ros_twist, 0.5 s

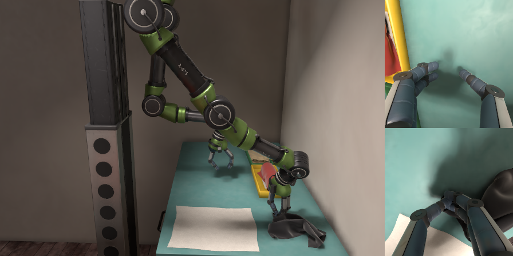R 541 -117 817, 1 -1 -100, 67 -74 2, 0, tips 0 -2 144, 12 0 146, -12 0 146. L 344 221 864, 24 0 -97, -97 0 -24, 39, tips 0 29 145, 12 -27 147, -12 -28 147. Base. Camera 275 -1239 1491, -5 96 -28, 100 5 -1

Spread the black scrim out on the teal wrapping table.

right_twist: {linear: {x: -0.002, y: 0.001, z: 0.011}, angular: {x: -0.02, y: -0.01, z: 0.02}}
right_gripper: {position: 0.000}
right_thumb: {thumb_x: 0.000, thumb_y: 0.000, thumb_z: 0.000}
right_index: {index_x: 0.000, index_y: 0.000, index_z: 0.000}
right_middle: {middle_x: 0.000, middle_y: 0.000, middle_z: 0.000}
left_twist: {linear: {x: 0.000, y: 0.000, z: 0.000}, angular: {x: 0.00, y: 0.00, z: 0.00}}
left_gripper: {position: 0.039}
left_thumb: {thumb_x: 0.000, thumb_y: 0.000, thumb_z: 0.000}
left_index: {index_x: 0.000, index_y: 0.000, index_z: 0.000}
left_middle: {middle_x: 0.000, middle_y: 0.000, middle_z: 0.000}
cmd_vel: {linear: {x: 0.000, y: 0.000}, angular: {z: 0.000}}
